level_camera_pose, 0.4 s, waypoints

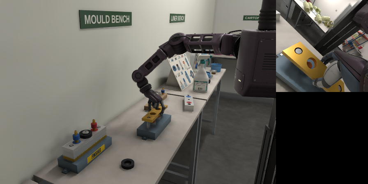R 94 463 1076, 0 100 -3, 90 -1 -44, 48, tips 13 8 105, 20 69 105, 5 69 105, -9 36 47, -18 35 43. Base. Camera 559, 0 32 95, 100 0 0
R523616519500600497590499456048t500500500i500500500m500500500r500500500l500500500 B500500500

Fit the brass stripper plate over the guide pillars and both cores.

R523618519499600497590499456033t504542486i498477495m499478493
